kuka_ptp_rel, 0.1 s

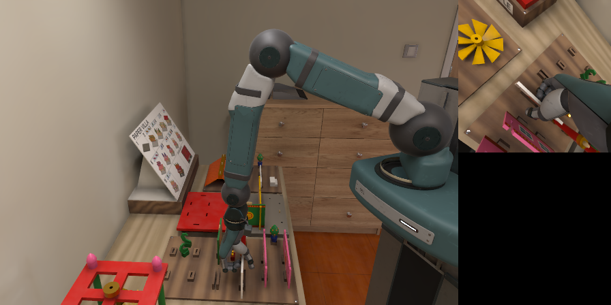R joints 33 59 114 7 -11, 360 -185 60, -56 23 -80, 74 -30 -61, 10, tips 16 40 125, 22 64 94, 5 66 99. Torso joints 785. Base. Camera 642 480 745, -30 -86 -42, -94 33 -1

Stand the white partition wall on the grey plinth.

PTP_REL {A1 0.00, A2 0.03, A3 0.10, A4 -0.07, A5 -0.68}
